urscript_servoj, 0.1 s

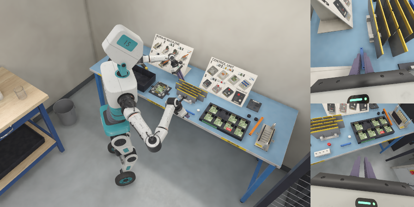R joints 80 80 -67 132 -106 75 43, 462 -298 205, 56 10 -82, 18 -98 0, 15. L joints 59 31 -47 53 -102 66 -46, 679 232 21, 36 -45 -82, -79 -62 0, 11. Torso joints 399. Base. Camera -142 -1222 1505, 24 63 -74, 95 -32 4
servoj([1.3951, 1.4001, -1.1714, 2.3028, -1.8470, 1.3054, 0.7479]) # right
rq_move(226) # right
servoj([1.0233, 0.5462, -0.8242, 0.9282, -1.7728, 1.1556, -0.7958]) # left
rq_move(234) # left
set_torso([0.399])
set_base([0.000, 0.000, 0.0000])

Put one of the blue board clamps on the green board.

servoj([1.3952, 1.4010, -1.1712, 2.3039, -1.8468, 1.3052, 0.7482]) # right
servoj([1.0321, 0.5601, -0.8237, 0.9541, -1.7714, 1.1720, -0.7767]) # left
rq_move(255) # left
set_base([0.000, 0.000, 0.0002])
